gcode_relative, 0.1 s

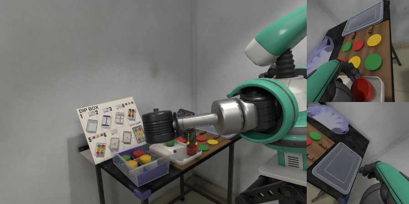R 354 -386 999, 1 0 -100, 100 1 1, 96, tips 15 -12 123, 21 106 124, 4 106 125, -13 107 122, -28 104 102. L 436 57 847, 0 0 -100, -57 82 0, 49, tips 15 -15 124, 24 -79 126, 6 -79 125, -10 -40 66, -22 -39 60. Base. Camera -221 845 1341, 74 -62 -24, -65 -76 -5

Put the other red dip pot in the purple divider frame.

T2 G91 G1 X0.0 Y0.0 Z0.0 A0.0 B0.0 C0.0 S35.0
T2 M100 (thumb) 1.0 -7.2 -0.9
T2 M100 (index) -0.9 4.2 -0.9
T2 M100 (middle) 0.0 3.7 -0.9
